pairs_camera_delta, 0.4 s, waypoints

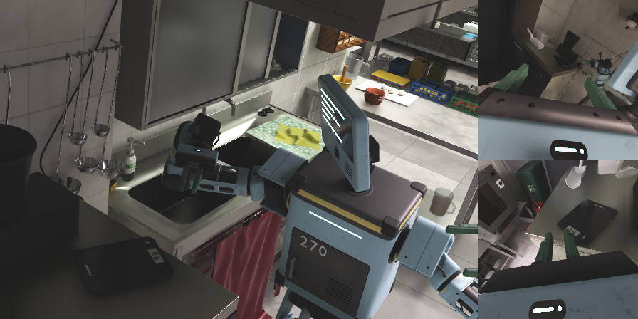R -135 73 1476, -19 78 -59, -98 -21 3, 21. L 500 205 1263, -99 -5 -11, -5 -69 72, 110. Camera 936, 17 -87 -46

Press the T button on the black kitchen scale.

R: position x=-28 y=+26 z=-1 rotation rx=+6.7 ry=+15.7 rz=+3.4 grip=-13 | L: position x=+0 y=+0 z=+0
